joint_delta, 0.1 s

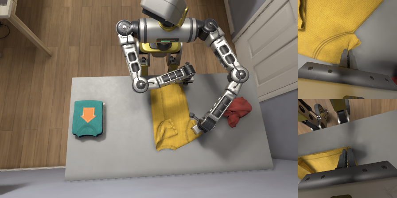R joints 73 -10 -96 99 -106 89 -71, 248 125 814, 0 0 -100, -1 100 0, 4. L joints 87 30 -104 69 -87 75 -109, 546 196 814, 0 0 -100, -53 85 0, 3. Torso joints 364. Base. Camera 638 -154 1902, -26 5 -96, 5 100 4

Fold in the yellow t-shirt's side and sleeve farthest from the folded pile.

R501507499512495498505497 L503497501504500503499498 B500500500
